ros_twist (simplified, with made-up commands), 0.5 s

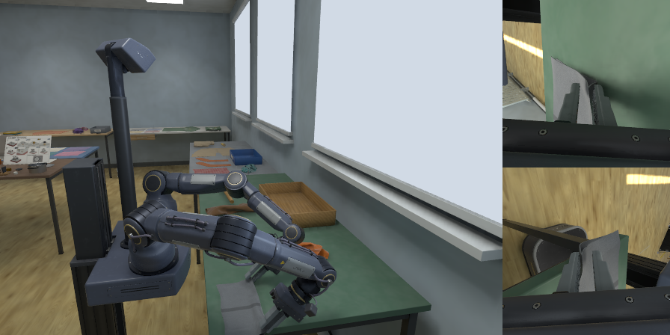R 388 -384 27, -71 0 -70, -70 0 71, 15. L 390 -148 27, -71 1 -70, 70 0 -71, 16. Base. Camera 198 -1098 688, 19 95 -25, 98 -20 0

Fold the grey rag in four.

right_twist: {linear: {x: 0.036, y: 0.000, z: 0.035}, angular: {x: 0.00, y: 0.00, z: 0.00}}
right_gripper: {position: 0.015}
left_twist: {linear: {x: 0.034, y: -0.001, z: 0.033}, angular: {x: 0.00, y: 0.00, z: 0.00}}
left_gripper: {position: 0.016}
cmd_vel: {linear: {x: 0.000, y: 0.000}, angular: {z: 0.000}}
